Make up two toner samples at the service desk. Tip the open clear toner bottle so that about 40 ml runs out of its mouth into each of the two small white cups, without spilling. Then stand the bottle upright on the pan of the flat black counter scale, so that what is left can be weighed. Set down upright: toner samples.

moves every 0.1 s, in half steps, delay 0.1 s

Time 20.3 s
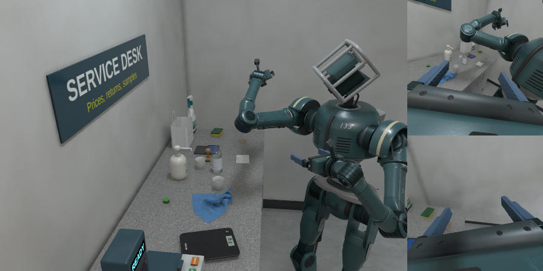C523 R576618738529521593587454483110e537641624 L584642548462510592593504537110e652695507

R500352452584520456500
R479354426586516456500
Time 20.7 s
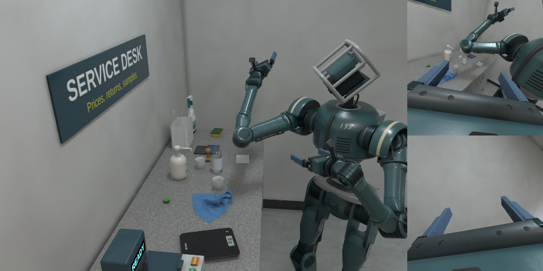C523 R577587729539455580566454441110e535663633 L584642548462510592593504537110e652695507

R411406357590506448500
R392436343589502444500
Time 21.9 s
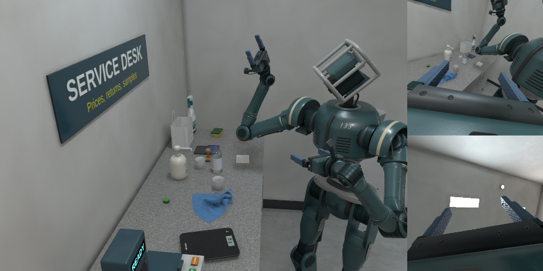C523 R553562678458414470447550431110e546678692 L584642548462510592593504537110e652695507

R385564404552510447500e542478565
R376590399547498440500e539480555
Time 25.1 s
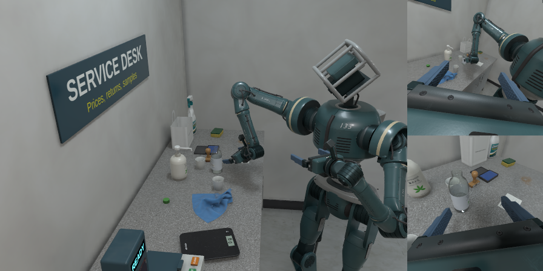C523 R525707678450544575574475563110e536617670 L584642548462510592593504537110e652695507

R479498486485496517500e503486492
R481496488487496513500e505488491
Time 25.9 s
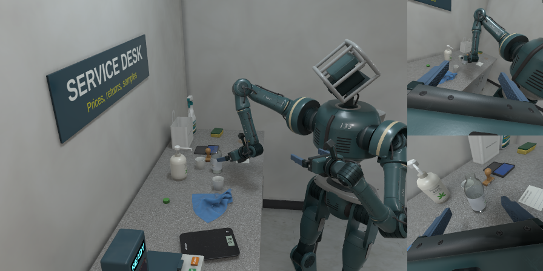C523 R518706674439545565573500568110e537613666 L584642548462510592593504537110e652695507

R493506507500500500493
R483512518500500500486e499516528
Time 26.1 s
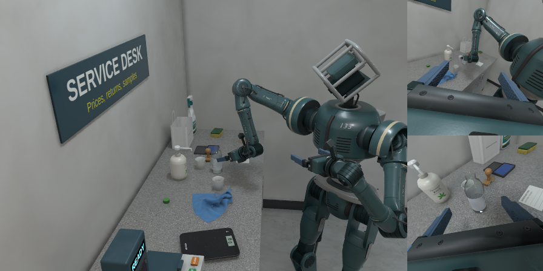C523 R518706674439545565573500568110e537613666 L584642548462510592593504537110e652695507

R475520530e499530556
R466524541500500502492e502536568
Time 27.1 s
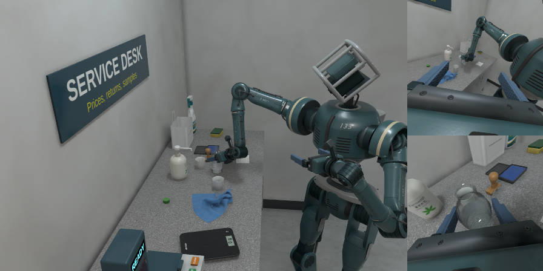C523 R501716692439544566573500568067e538622683 L584642548462510592593504537110e652695507

hold
hold
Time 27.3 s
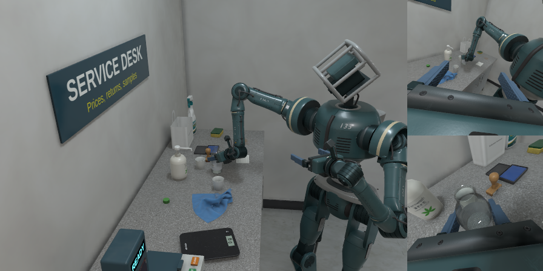C523 R501716692439544566573500568057e538622683 L584642548462510592593504537110e652695507

hold
R500488498500498500500
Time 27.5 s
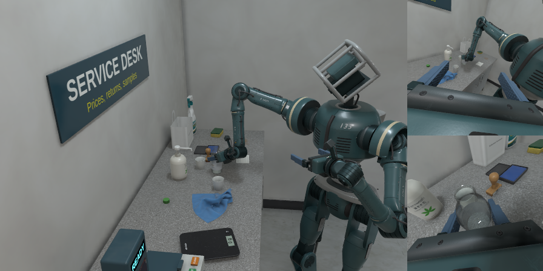C523 R501716692439544566573500568056e538622683 L584642548462510592593504537110e652695507

R500476498500496500500
R497470494500488498500
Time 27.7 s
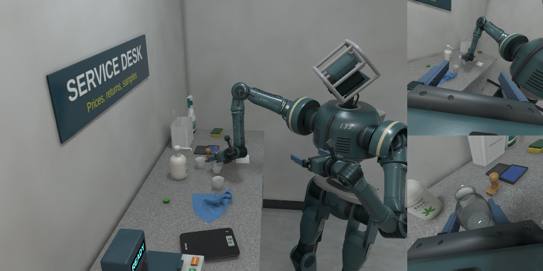C523 R501714692438544565573500569056e539619684 L583642548462510592593504537110e652695507

R497470490500480496500
R499468486497474492500
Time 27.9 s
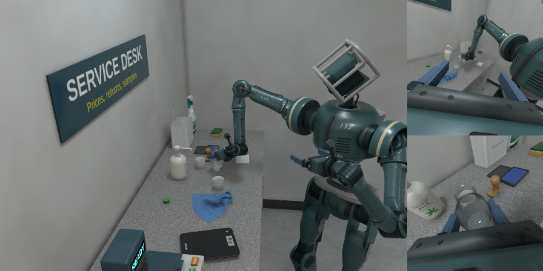C523 R500712692436545563570500571056e540618684 L584642548462510592593504537110e652695507

R501466484497470486500
R502468480499470484500e537444511
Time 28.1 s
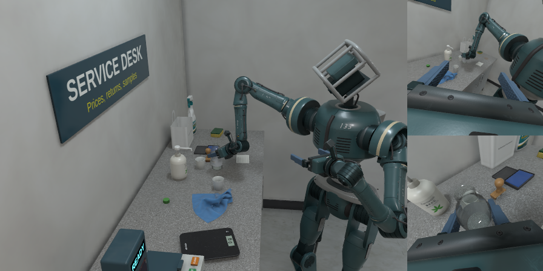C523 R500709690432547556563499578056e543613685 L583642548462510592593504537110e652695507

R504470476500470482500e542452522
R505476471500470480500e545460526
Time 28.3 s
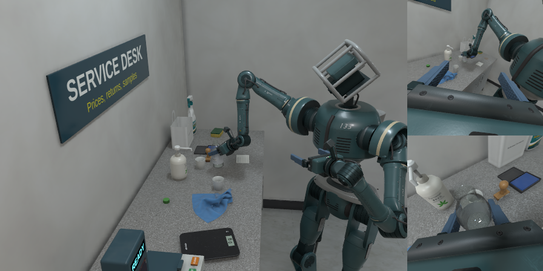C523 R500705688429551548554496584056e547606686 L584642548463510592593504537110e652695507

R505480469500470480500e544464522
R509486467502472480500e536470517
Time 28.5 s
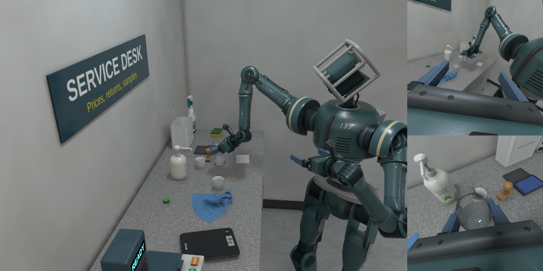C523 R501703685428557540543492590056e552602689 L584642548463510592593504537110e652695507

R511492463504472478500e529476513
R509498463504472476500e525482510
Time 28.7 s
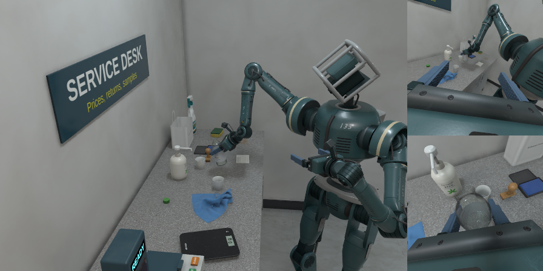C523 R502701682429562533533488594056e556599691 L584642548463510592593504537110e652695507

R509502465504472476500e518486504
R511506465506472477500e512488499
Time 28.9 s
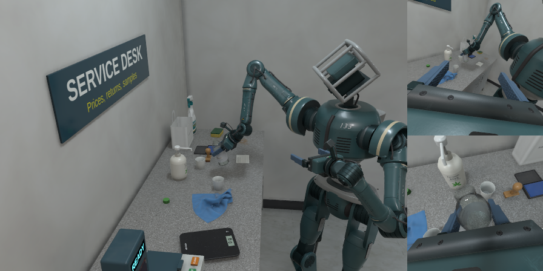C523 R503701678431568527522484596056e558597692 L584642548463510592593504537110e652695507

R511508465508474477500e503492494 L500500500
R511512467510474477500e499494488
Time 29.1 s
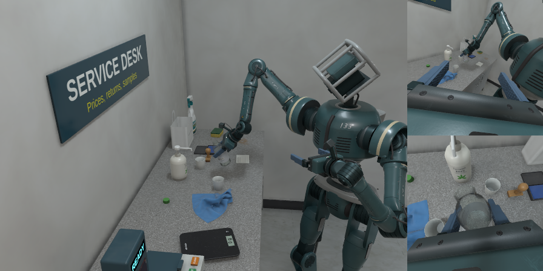C523 R504701674435573521510481598056e560595692 L584642548462510592593504537110e652695507

R509512471512474477500e494494482
R510514473512476477500e490494477
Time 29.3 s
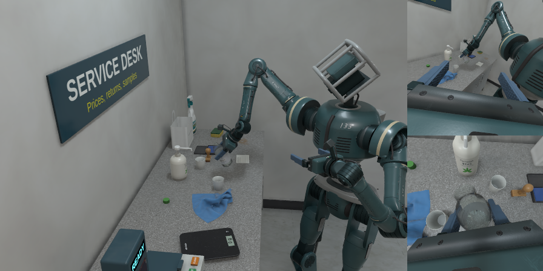C523 R506703670440578517496476597056e559595690 L584642548462510592593504537110e652695507

R510514473514476477500e488496473
R510518475516476476500e485498469
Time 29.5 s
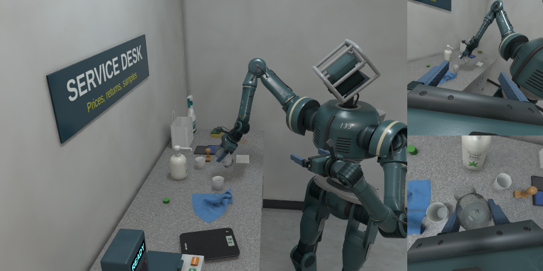C523 R506704668444582516488473595056e558594689 L584642548462510592593504537110e652695507

R510518477516474478500e483500467
R510518479516476478500e481500468
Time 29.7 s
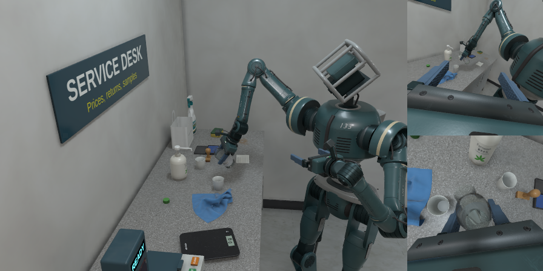C523 R507706665450585517477469592056e557594686 L584642548462510592593504537110e652695507

R510516481518476478500e479504468
R510518481520476478500e477510470
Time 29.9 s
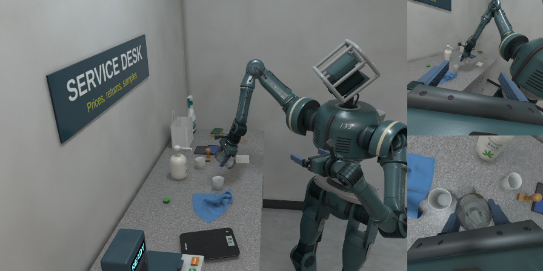C523 R508708663455588517466466588056e555594682 L584642548462510592593504537110e652695507

R508520481520476480500e476516476
R509520483520478482500e476520482
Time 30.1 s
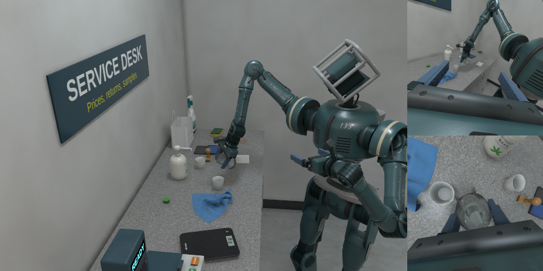C523 R509710661461590520456462582056e552595679 L584642548462510592593504537110e652695507

R507516487519480484500e477524488
R507514489517482486500e480524496
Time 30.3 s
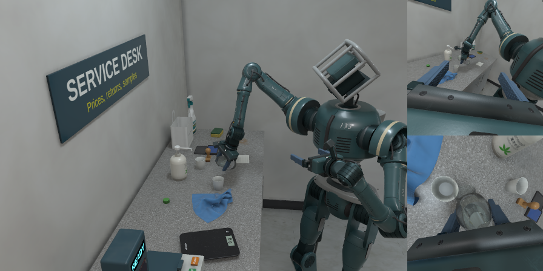C523 R511713659466591525445459573056e548599677 L583642548462510592593504537110e652695507

R505512491515486489500e482526502
R504510496511490493500e486522505
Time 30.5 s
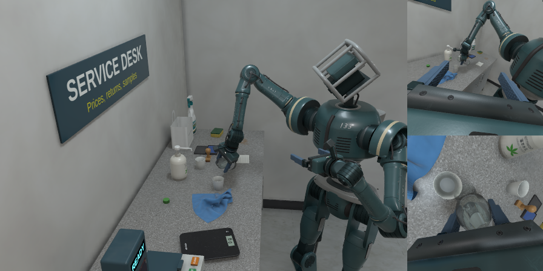C523 R511714658468591528440458568056e547600676 L584642548462510592593504537110e652695507

R502506498508494495500e490516505
hold
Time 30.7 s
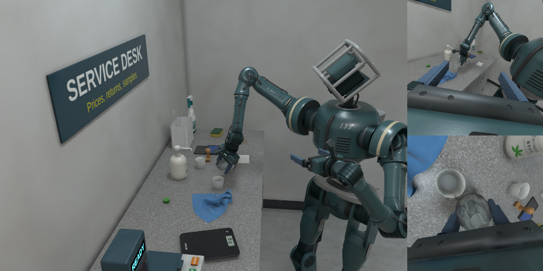C523 R511715657469590530436457564056e546602677 L583642548462510592593504537110e652695507

hold
hold
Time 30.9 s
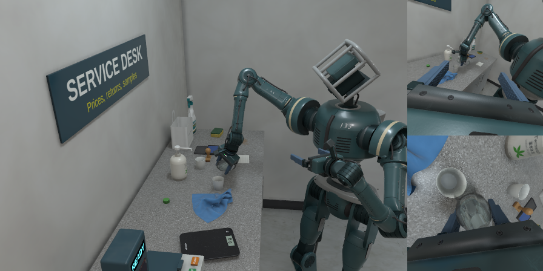C523 R511716657470590531435457562056e545603677 L584642548462510592593504537110e652695507

R502504502506500495500e494508499
R505508506511500493500e490514495
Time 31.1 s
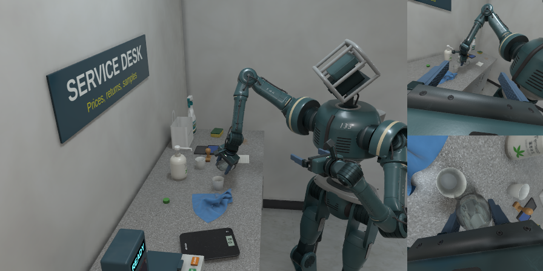C523 R511716657470590531435457562056e545603677 L584642548462510592593504537110e652695507

R507514509513500493500e485520491
R509518513515500491500e483522491
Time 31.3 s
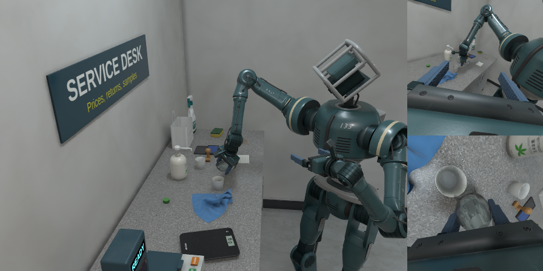C523 R512717658472590535434456561056e544605677 L584642548462510592593504537110e652695507

R509520511515500491500e479530494
R507520509517500490500e480534496
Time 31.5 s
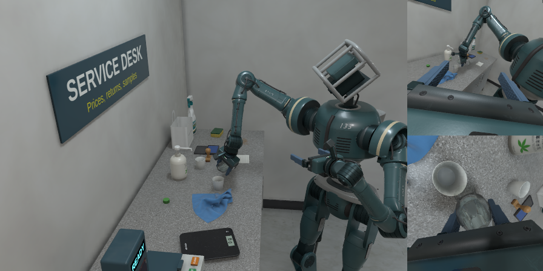C523 R513718659475588540432455558056e542607676 L584642548462510592593504537110e652695507

R505514506517500488500e482534496
R502506504517500488500e486530495
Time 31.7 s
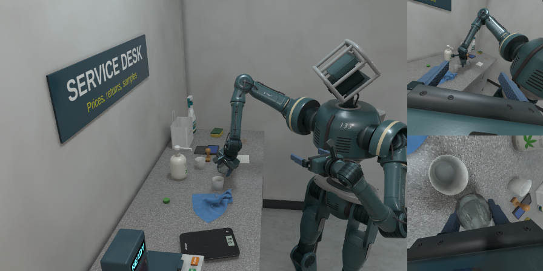C523 R513721660478587545431454555056e540611675 L584642548462510592593504537110e652695507

R502500502515500491500e488524495
R502496502511500493500
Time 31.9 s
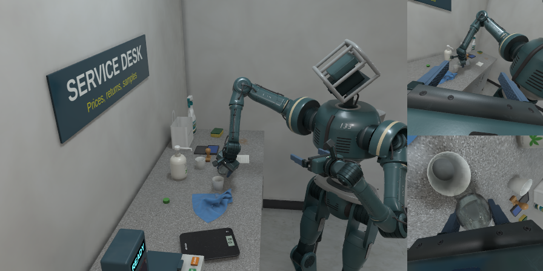C523 R514722661482584550429453552056e538614675 L583642548462510592593504537110e652695507

R502496502509500493500e494510497
R500496502508500495500
